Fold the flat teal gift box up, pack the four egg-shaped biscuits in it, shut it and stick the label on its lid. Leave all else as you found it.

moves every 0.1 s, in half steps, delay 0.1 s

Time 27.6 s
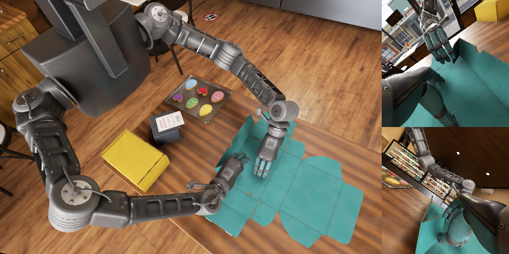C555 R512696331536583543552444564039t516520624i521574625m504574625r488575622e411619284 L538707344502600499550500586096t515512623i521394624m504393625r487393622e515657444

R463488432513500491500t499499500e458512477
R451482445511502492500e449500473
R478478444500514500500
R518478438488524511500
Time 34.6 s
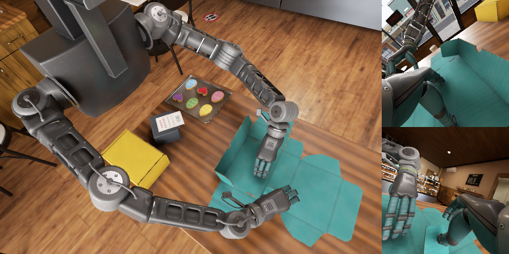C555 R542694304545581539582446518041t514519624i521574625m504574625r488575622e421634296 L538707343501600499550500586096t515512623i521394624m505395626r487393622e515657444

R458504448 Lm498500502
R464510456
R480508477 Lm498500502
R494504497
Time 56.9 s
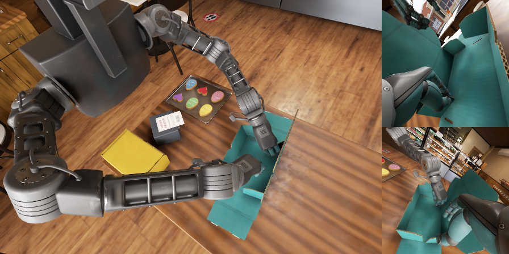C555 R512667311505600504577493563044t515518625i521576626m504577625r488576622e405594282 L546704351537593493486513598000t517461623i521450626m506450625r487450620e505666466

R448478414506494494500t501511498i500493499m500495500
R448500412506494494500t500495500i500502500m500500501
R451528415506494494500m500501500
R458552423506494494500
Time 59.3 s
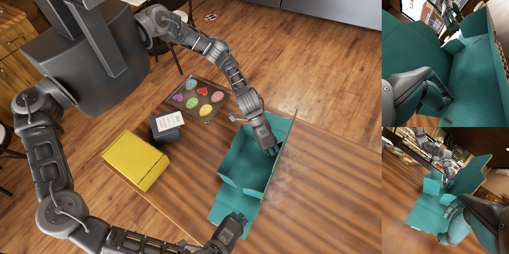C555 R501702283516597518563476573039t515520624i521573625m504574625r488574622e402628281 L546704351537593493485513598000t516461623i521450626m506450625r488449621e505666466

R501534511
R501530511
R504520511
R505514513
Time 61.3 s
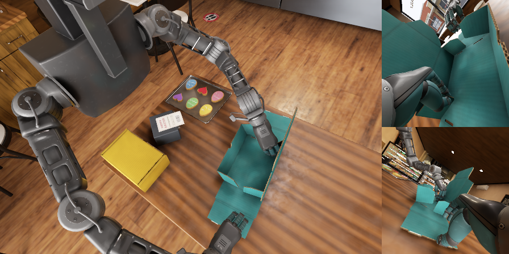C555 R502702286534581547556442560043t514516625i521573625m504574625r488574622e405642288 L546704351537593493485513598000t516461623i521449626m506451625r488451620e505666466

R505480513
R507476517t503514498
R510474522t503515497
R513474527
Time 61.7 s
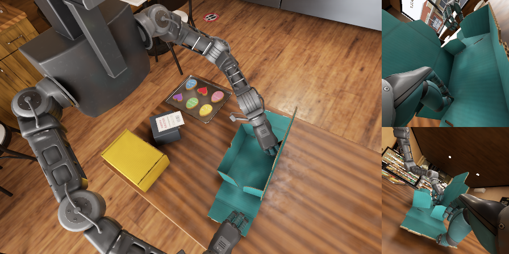C555 R503697287535580549555440558042t515517625i521573625m504574625r488574622e403640286 L546704351537593493485513598000t517461623i521449626m506451625r488452620e505666466

R515474531t503515497
R517476539t502515498
R520484544
R521494548 Lt505467483i497526486m499512493r500502499
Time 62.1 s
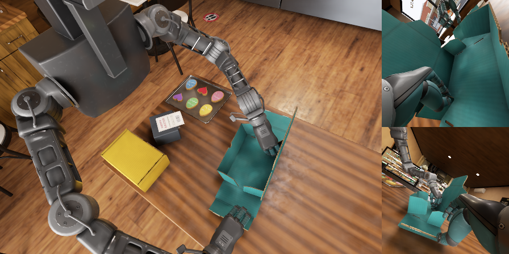C555 R505691291535580549555440558034t517525623i521573625m504574625r488574622e401637284 L546704351537593493485513598000t517461623i521449626m506451625r488452620e505666466

R512502530t499502500
R489504492t497494502
R472514461504500498500t497490503
R469534451507500496500t497488503
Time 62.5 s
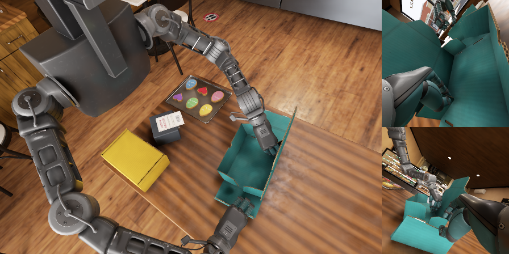C555 R506690293535579550554439558027t517532622i521573625m504574625r488574622e401638284 L546704351537593493485513598000t516461623i521449626m504451625r488452620e505666466

R475544459511500494500t498490501
R479544466510500492500
R481536469508500493500t500496500
R483528477507500496500
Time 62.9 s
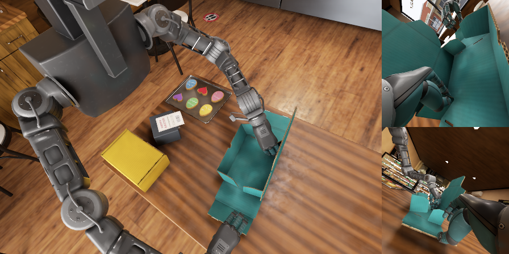C555 R501698285538574556551433554038t515521624i521573625m504574625r488574622e410644292 L546704351537593493485513598000t516461623i521449626m504451625r488452620e505666466

R490516490e535512535
Re503504505
R495500496e494498494
Re498496501
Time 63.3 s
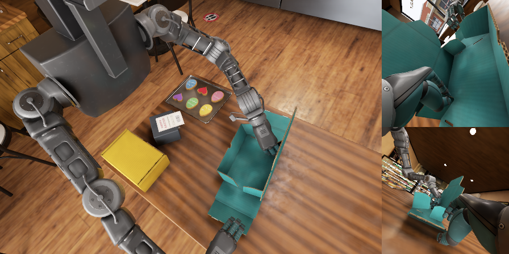C555 R500701283539572557550431552039t515520624i521573625m504574625r488574622e414646296 L546704351537593493485513598000t516461623i521449626m504451625r488452620e505666466

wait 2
Li497527485m501511493r501503499
hold
Rt500496500i500504500m500504500r500504500
R506506511502500499500t500495500i500506500m500505500r500505500e509502513
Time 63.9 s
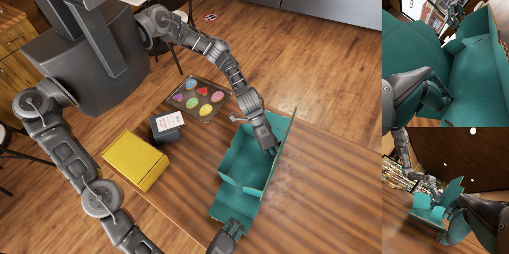C555 R500701283539572557551431552040t515520624i521574625m504575625r488574622e414646296 L546704351537593493485513598000t516461623i521449626m505451625r488452620e505666466

R513512527504500498500
R523508542504498498500
R527498549504500498500
R522482540e459500468 Lt504468484r501504498
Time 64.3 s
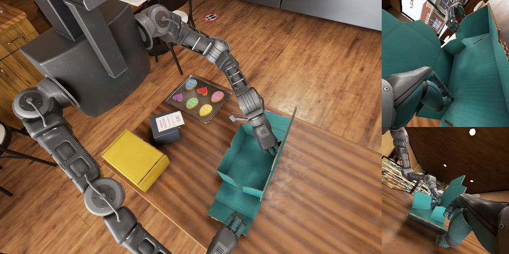C555 R503702289540570559549429551049t515515624i521579625m504579625r488579622e413647295 L546704351537593493485513598000t516461623i521449626m505451625r488452620e505666466

R512470526e458496468
R508452519504500498500e465488469
R512438521507500496500
R517434532
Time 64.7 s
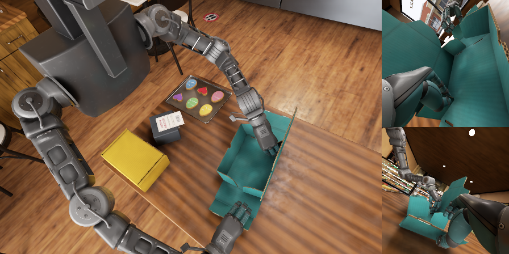C555 R507694295541569560549428549051t515514624i521579625m504579625r488579622e405645289 L546704351537593493485513598000t516462623i521450626m505451625r489452620e505666466

R521434543
R528442555
R533454560
R536472565t501503500
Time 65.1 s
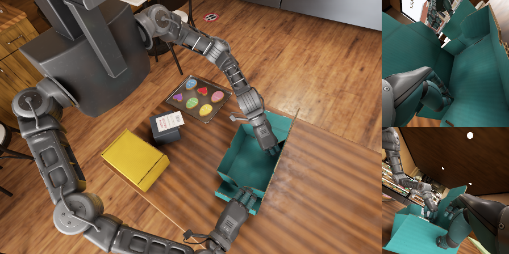C555 R512681304541568561548427548052t515513624i521579625m504579625r488579622e402641285 L546704351537593493485513598000t516462623i521450626m505451625r489452620e505666466

R537484568
R536498567
R535506563t501502500
R529514553t500501501 Lm500510494
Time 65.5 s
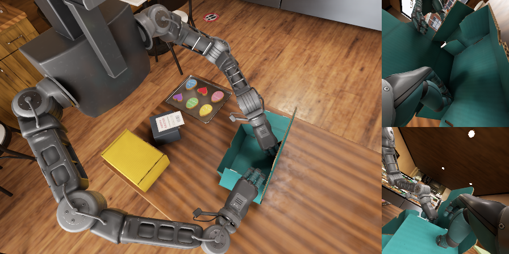C555 R520678318541568561548427548049t515515624i521579625m504579625r488579622e407641288 L546704351537593493485513598000t516462623i521450626m505451625r489453620e505666466

R524514544
R519520535496500502500
R517524532491500505500t500498500
R515530528488500507500t499496500
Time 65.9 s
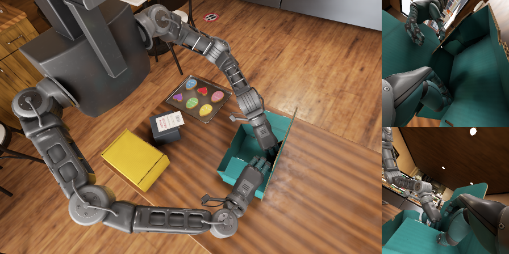C555 R526681326541569560549428550045t516519625i521579625m504579625r488579622e412642292 L546704351537593493485513598000t516462623i521450626m507451625r489453620e505666466

R509538525486500508500t498493500
R483510511487498500500t497489501
R453472494490494490500t496484502
R437456455497494486500t498481502
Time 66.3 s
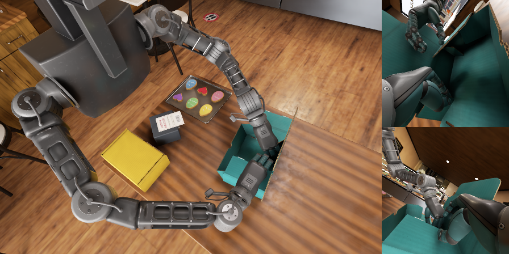C555 R525682328538575553550434557042t515523624i521579625m504579625r488579622e409639288 L546704351537593493485513598000t517462623i521450626m507451625r489453620e505666466

R437456418502498487500t499487500
R443474404505500493500t500494500
R443490404506498494500t501502500
R441502405505498497500t501506500
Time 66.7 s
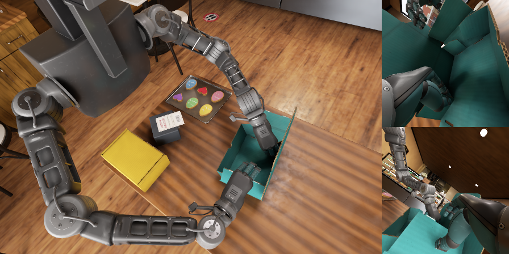C555 R513675312543572555544430557058t514507624i521579625m504579625r488579622e397637282 L546704351537593493485513598000t516462623i521450626m507451625r489453620e505666466

R444506405505500497500t501507500
R460506435
R483502473
hold
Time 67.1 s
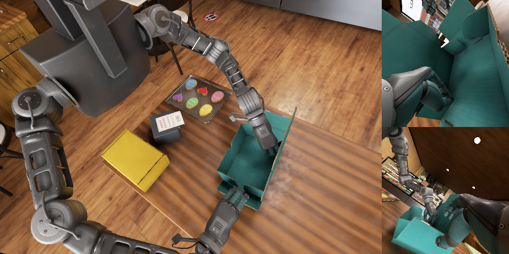C555 R503675296544569557542428555051t515513625i521579625m504579625r488579622e393637280 L546704351537593493485513598000t516462623i521450626m507451625r489453620e505666466

Lm498511494r500505497
R498504501t500496500i500504500m500504500r500505500
R492522489t500493500i500507500m500507500r500508500
R483546473 Lm497512493r501505497
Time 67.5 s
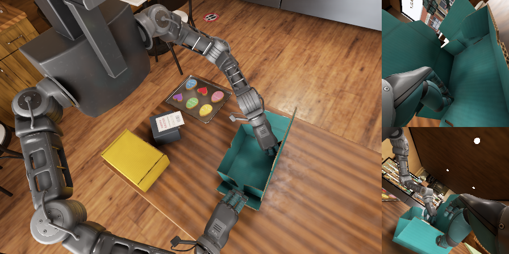C555 R503676296544569557542428555055t515512625i521582625m504582625r487582622e393638280 L546704351537593493485513598000t516462623i521450625m508451625r488453620e505666466

R481564469
R486572478
R501558502502498499500 Lm499510494r502506497
R521538525504494498500
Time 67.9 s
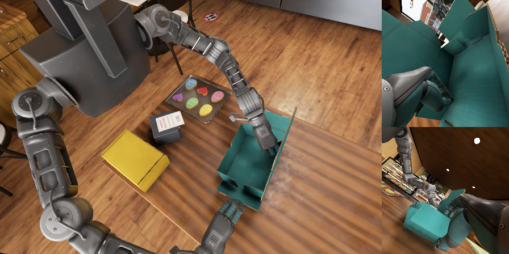C555 R500689291544569557542428555064t515507625i521586625m504586625r487587622e397644284 L546704351537593493485513598000t516462623i521450625m505452625r487453620e505666466

R534524541504492498500
R536522544503494496500 Lm497512492r501505497
R536516549502496495500
R539510554500498491500
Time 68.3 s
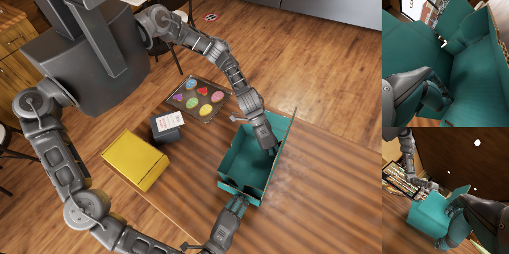C555 R507694299543567561538425555064t515507625i521586625m504586625r487587622e408647292 L546704351537593493485513598000t516462623i521450625m507452625r489453620e505666466

R540504556497500490500 Lm499510494r500504497
R537502551494502489500
R531500544491500487500 Lm500508495
R528498542490500485500i500501501 Lm502505497r501505497
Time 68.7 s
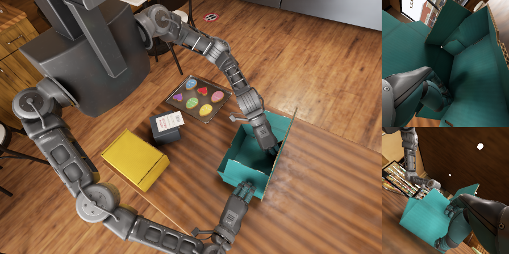C555 R515694309548564560532424557064t515507625i521586625m504586625r487587622e411649295 L546704351537593493485513598000t516462623i521450625m503452625r488453619e505666466

R524498539488502486500
R517498536484502488500e492494490 Lm501508496
R512500526487502493500
hold
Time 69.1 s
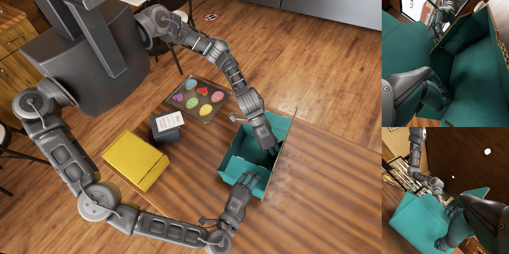C555 R520692316555564554524426563066t515507625i520589626m504586625r487587622e410648294 L546704351537593493485513598000t516462623i521450626m505451625r488453619e505666466

Ri501497500
Ri501496500
Ri501495500 Lt504472487i497523488m500507496r501504498
Lt501488496i499510496m500503499r500502499
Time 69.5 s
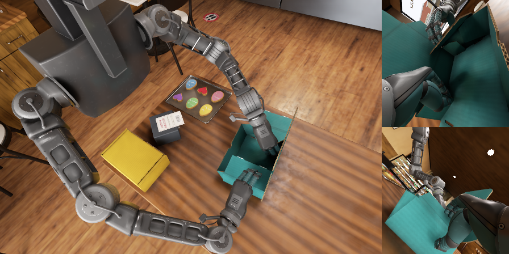C555 R521692317555564553524427563066t515507625i521589625m504586625r487587622e410648294 L546704351537593493485513598000t516462624i521449626m504451625r488453620e505666466

Ri501495500 Lt500501500i500499500m500499500r500499500
Ri501494500 Lt500503500i500497500m501497500r500497500
Lt500504500i500495500m500495500r500495500
Ri501493501 Lt500513500i500484500m500485500r500487500
Lt500520500i499480500m500482500r500477502
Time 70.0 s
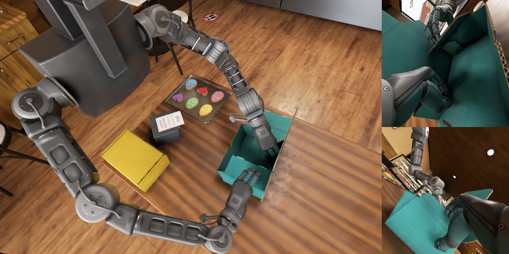C555 R521692317555564553524427563066t515507625i520589625m504586625r487587622e410648294 L545706351536593493485513598011t516469624i521442626m504444625r488446620e505666466

Ri502492501 Lt500515500i500483499
R497508504 Lm500489500r500488501
Lt500499500i500497500r500495500
Ri501492500
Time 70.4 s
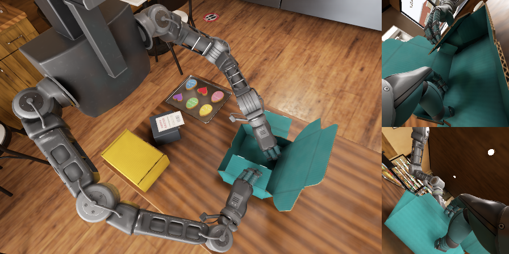C555 R521692318555564553524427564065t515507625i521587626m504586625r487587622e410648294 L545706351536593493485513598042t516483624i521426625m504427625r488426621e505666466

hold
hold
L498488501
Ri500493499 L498472501
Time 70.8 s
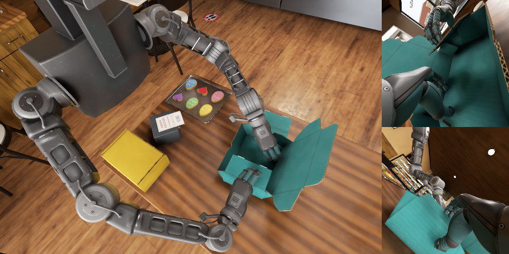C555 R521692318555564553524427564065t515507625i521587626m504586625r487587622e410648294 L545705351536593493485513598040t516481624i521426625m504426625r488425621e505666466

L500454500
L500440500
L501424502
L499414503
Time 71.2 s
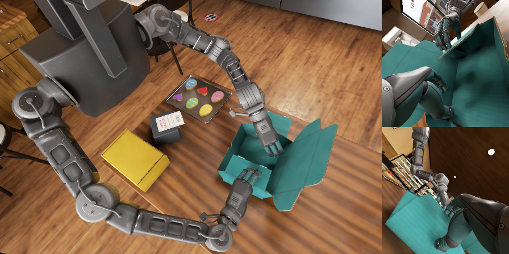C555 R521692318555564553524427564064t515507625i521586625m504586625r487587622e410648294 L545693351536593493485513598040t516481624i521426625m504426625r488425621e508663466

L495438507497488504500
L491474516496474509500
Ri500494501 L485498522493464513500
L486502524493462513500
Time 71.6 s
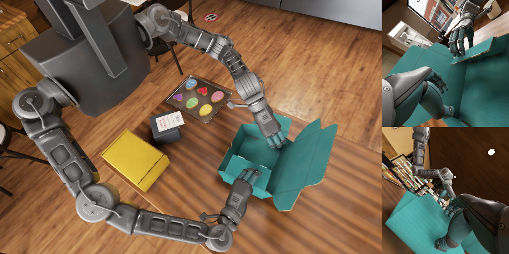C555 R521692318555564553524427564064t515507625i521586625m504586625r487587622e410648294 L544684354532595496469514594040t516481624i521426625m504426625r488425621e508663466

L486502524493464513500
Ri500494500 L488500525492464511500
L488500525491464509500
L486502524491462509500
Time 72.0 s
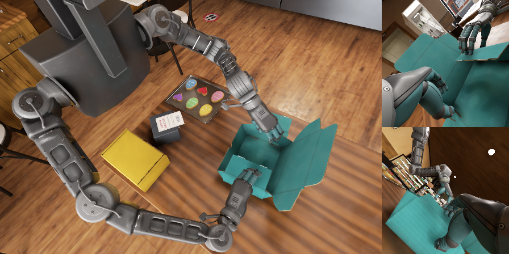C555 R521693318555564553524427564064t515507625i521586626m504586625r487587622e410648294 L541684359525597498444516582040t516481624i521426625m504426625r488425621e504667467

Ri500495500 L486502524490462510500
L486500524489464508500
R497506499498500501500 L487500526488464507500e482516505
L487502526489464506500
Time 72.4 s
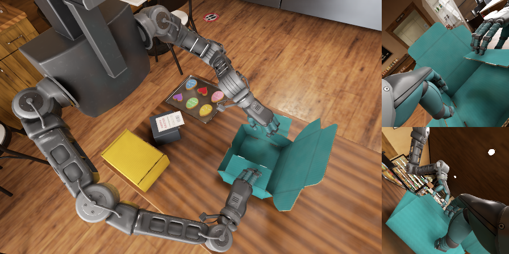C555 R520693318555565553524427564064t515507625i521586626m504586625r487587622e410648294 L538685364519598496424518562040t516481624i521426625m504426625r488425621e499671468

L487502526489464506500
L486500524489464506500
Ri501495500 L489502517490476503500
L495500507496490500500
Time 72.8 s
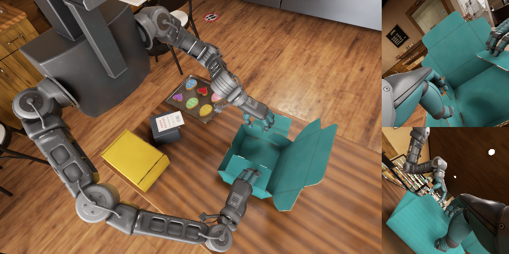C555 R520693318555565553524427564064t515507625i521586626m504586625r487587622e410648294 L535685369517598492411519541040t516481624i521426625m504426625r488425621e495675468

hold
hold
L500502500
Ri500496500
Lt499500501i500498500
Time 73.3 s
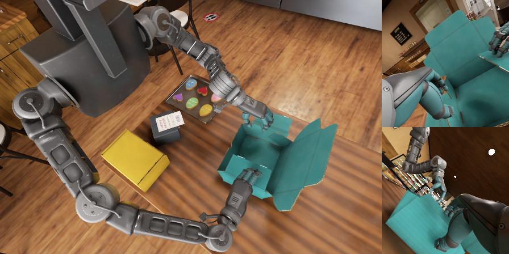C555 R521693318555565553524427564064t515507625i521586625m504586625r487587622e410648294 L535685369517598492410519540040t516481624i521426625m504426625r488425621e495675468

Lt499510502i500486499m500493500r500498500
Lt498529499i500466494m499479499r499485500
Lt499544489i500458488m499461492r499467496
Lt501542482i500464485m500455485r500457488
Lt501527483i500477487m500470487r501462484
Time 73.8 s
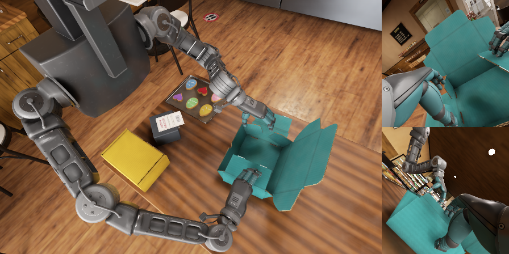C555 R520693318555565553524427564064t515507625i521586625m504586625r487587622e410648294 L535685369517598492410519540096t514517620i521387617m504395621r487401620e495675468

Lm500485491
Lm500493495r500489493
Lt501502498
L500504500
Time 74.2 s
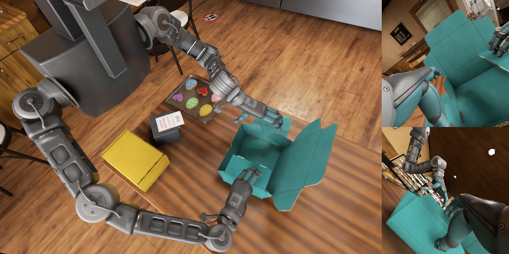C555 R520693318555565553524427564064t515507625i521586625m504586625r487587622e410648294 L535685369517598492411519540096t515536607i521371607m504371609r488370605e495675468

L500516500500502500500
L501528502
L503534501
Ri501496499 L502532499499500498500
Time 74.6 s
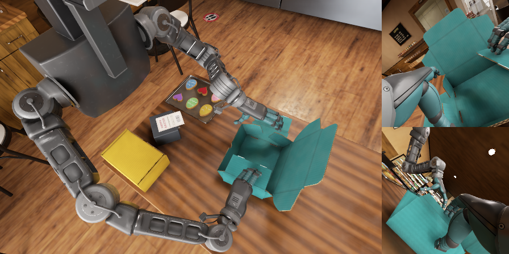C555 R520693318555565553524427564064t515507625i521586625m504586625r487587622e410648294 L536689369517598492411519541096t515537606i521371607m504370608r487369604e493676470

L498524501498500496500
L500514500
L506506494501500502500
Ri501497501 L513502486502494504500
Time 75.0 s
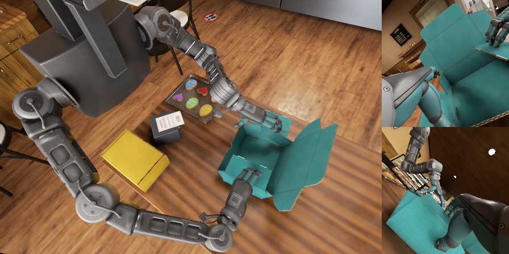C555 R520693318555565553524427564064t515507625i521586624m504586625r487587622e410648294 L536693369519598491411521541096t515537606i521371607m504370608r487369604e492676470

L512502480503484505500
L505504477502476508500
L499508478502474508500t501499500
Ri500497500 L498508483502478508500
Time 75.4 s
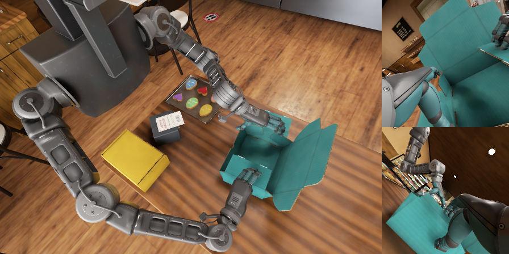C555 R520693318555565553524427564064t515507625i522586625m504586625r487587622e410648294 L538693365514599495406515531096t514537606i521371607m504370608r487369604e492679459

L497510490503486510500
L497508495502490508500t503499502
L497506495500490504500t504499502
R499504498 L494506494501486502500
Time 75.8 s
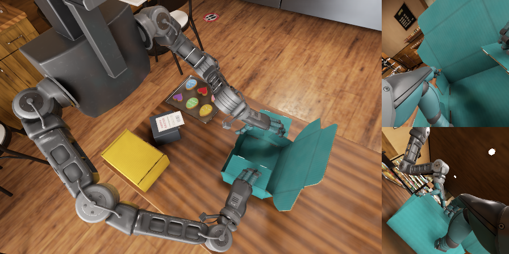C555 R520693318555565553524427564064t515507625i521586625m504586625r487587622e410648294 L537694363509600498403509521096t513537606i521371607m504369607r487369604e491680454

L491508491501482502500t505499501
L487508489500478504500
Ri500498501 L487508489500474504500t505499501m501502502e494504464
L489506488500474504500
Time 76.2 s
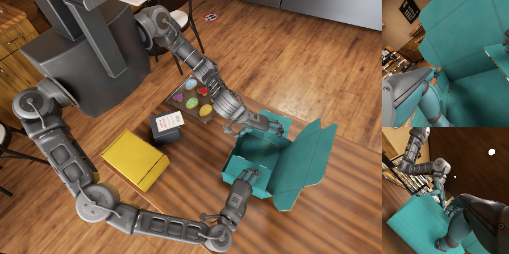C555 R520693318555565553524427564064t515507625i521586625m504586625r487587622e410648294 L535695361506600499401506509096t514537606i521371607m504369608r487369604e490681447

L491508491502476504500t505499501
L490508494500478504500i499499499m500501500
Ri500498500 L490508494500482504500
L493508495500486504500
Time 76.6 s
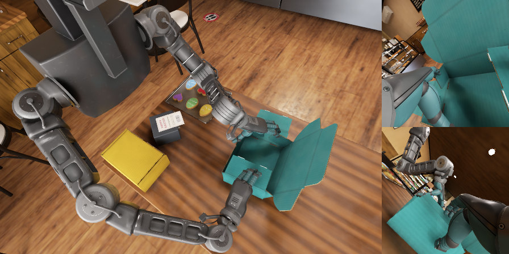C555 R520693317555565553524427564064t515507625i521586626m504586625r487587622e410648294 L533696360503600500400503493096t515537606i522370607m504369608r487369604e488682441

Lm501502501
L498504501i498500500m501503501
hold
Li497500500
